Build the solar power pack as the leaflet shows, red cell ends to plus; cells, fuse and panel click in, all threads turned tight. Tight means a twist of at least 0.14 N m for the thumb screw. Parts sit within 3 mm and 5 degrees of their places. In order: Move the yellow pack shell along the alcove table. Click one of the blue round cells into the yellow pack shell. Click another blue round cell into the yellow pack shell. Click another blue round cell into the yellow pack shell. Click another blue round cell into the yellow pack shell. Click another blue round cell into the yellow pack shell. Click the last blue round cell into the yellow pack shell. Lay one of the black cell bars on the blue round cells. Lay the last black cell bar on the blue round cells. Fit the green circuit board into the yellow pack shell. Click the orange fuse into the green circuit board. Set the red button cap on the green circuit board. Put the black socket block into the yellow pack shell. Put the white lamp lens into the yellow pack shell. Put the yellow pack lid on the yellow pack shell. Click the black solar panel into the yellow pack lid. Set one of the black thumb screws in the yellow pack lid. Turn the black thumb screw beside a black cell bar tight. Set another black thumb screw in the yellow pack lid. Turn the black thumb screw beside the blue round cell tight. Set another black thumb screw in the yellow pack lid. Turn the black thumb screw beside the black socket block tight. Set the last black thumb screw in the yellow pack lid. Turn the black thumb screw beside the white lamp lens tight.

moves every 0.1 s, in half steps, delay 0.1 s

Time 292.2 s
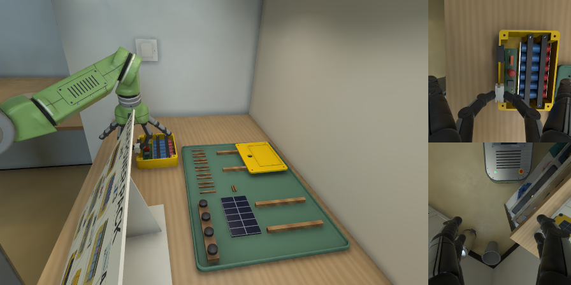C528 R408568245500600500564500577126t518426647i518574647m482574647r482426647e340533269 L442588418495598521598500521126t518602630i518396628m482487646r482513646e396543347

L494498497514500487500
L493498495516500486500
L493500495518500486500
L493500495518502486500
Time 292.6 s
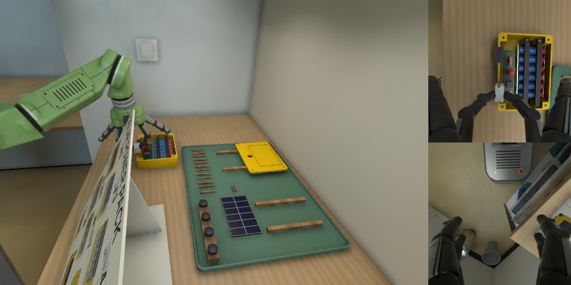C528 R408568245500600500564500577126t518426647i518574647m482574647r482426647e340533269 L441588417503595530597490521126t518602630i518396628m482487646r482513646e392545342

L493500495515502488500
L494502497509502491500
L498506500
L500506500
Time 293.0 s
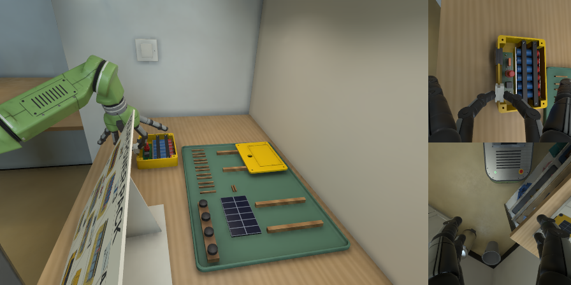C528 R408568245500600500564500577126t518426647i518574647m482574647r482426647e340533269 L440588417510592539597481518126t518602630i518396628m482487646r482513646e386546335

L500506500
hold
L502500502
hold
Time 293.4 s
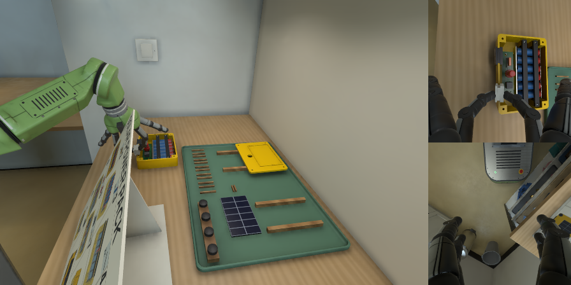C528 R408568245500600500564500577126t518426647i518574647m482574647r482426647e340533269 L441589417511592539596481518126t518602630i518396628m482487646r482513646e385547335

L502500500
hold
hold
L498500498
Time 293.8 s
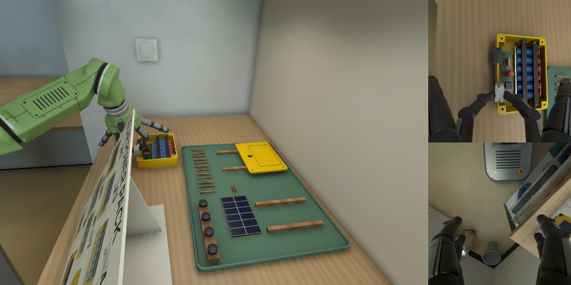C528 R408568245500600500564500577126t518426647i518574647m482574647r482426647e340533269 L441589417511592539597481518126t518602630i518396628m482487646r482513646e386547335

hold
L498500496
L498500498500500502500
L500502502493498507500
